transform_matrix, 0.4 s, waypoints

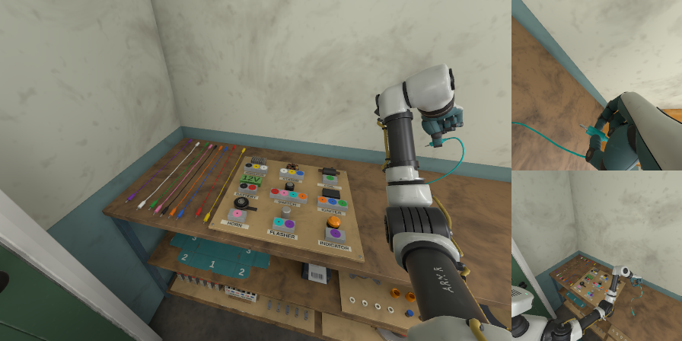R 422 -667 289, -41 -39 -82, 62 -78 6, 1, tips 18 35 106, 19 56 108, 7 45 63, -10 43 56, -22 42 51. Base. Head -16 34. Camera 109 -31 559, 76 -23 -61, -28 -96 1
matrix: 0.666 0.620 -0.414 0.422 0.486 -0.782 -0.390 -0.667 -0.565 0.058 -0.823 0.289; gripper: 0.001; thumb: 0.018 0.035 0.106; index: 0.019 0.056 0.108; middle: 0.007 0.045 0.063; ring: -0.010 0.043 0.056; little: -0.022 0.042 0.051
base: 0.000 0.000 0.000
head: -0.285 0.596

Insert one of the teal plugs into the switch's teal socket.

matrix: 0.444 0.682 -0.582 0.394 0.500 -0.727 -0.471 -0.647 -0.744 -0.082 -0.663 0.215; gripper: 0.000; thumb: 0.019 0.047 0.099; index: 0.021 0.043 0.100; ring: -0.011 0.043 0.056
